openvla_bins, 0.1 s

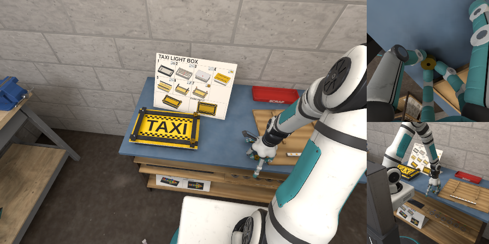R 351 168 851, 0 60 80, 100 1 -1, 21, tips 0 -17 146, 89 -29 145, 11 16 146, -10 15 146, -88 -28 145. Base. Head 8 53. Camera 796, 0 -60 -80

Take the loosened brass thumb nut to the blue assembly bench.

128 128 128 128 128 128 30 128 125 129 128 128 128 130 132 130 126 131 130 128 128 128 128 128 128 128 128
